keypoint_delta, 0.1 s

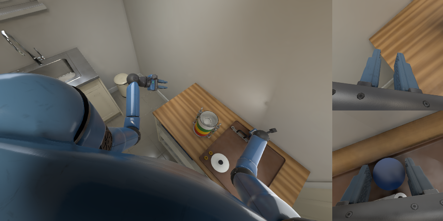R 656 847 278, 51 81 28, 49 0 -87, 59. L -8 615 564, 82 50 29, -3 53 -85, 26. Base. Camera 1754, 0 86 50, 100 0 0

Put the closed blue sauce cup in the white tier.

R500500500502501496498501504 L500500500 B500500500
